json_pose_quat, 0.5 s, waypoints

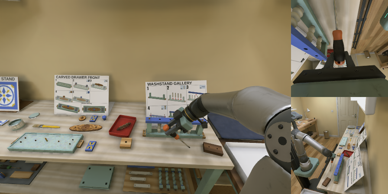R 439 60 146, 4 64 -77, -100 6 0, 33. Camera 22 153 583, 86 3 -52, 4 -100 0
{"arm": {"position": [0.439, 0.060, 0.146], "rotation": [0.249, -0.643, 0.685, 0.233], "gripper": 0.033}}

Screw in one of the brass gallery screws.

{"arm": {"position": [0.434, 0.027, 0.192], "rotation": [0.426, -0.556, 0.593, 0.398], "gripper": 0.028}}
